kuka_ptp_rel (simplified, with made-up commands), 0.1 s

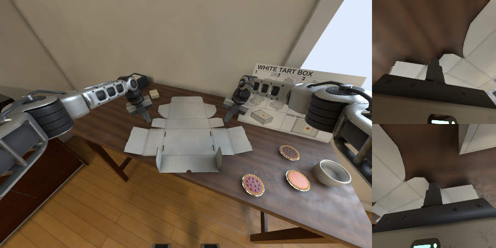R joints 81 23 -104 40 -70 69 -145, 598 -216 40, 0 20 -98, -37 -91 -19, 0. L joints 76 23 -88 43 95 -74 40, 594 199 40, 0 -20 -98, 39 -90 19, 0. Torso joints 471. Base. Head 0 46. Camera 121 0 495, 70 0 -72, 0 -100 0

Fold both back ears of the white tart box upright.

R: PTP_REL {A1 -0.83, A2 -0.91, A3 -0.21, A4 -1.47, A5 -0.31, A6 -0.37, A7 -0.41}
R: GRIP(0.2)
L: PTP_REL {A1 -0.58, A2 -0.74, A3 -0.18, A4 -1.22, A5 -0.52, A6 0.45, A7 -0.40}
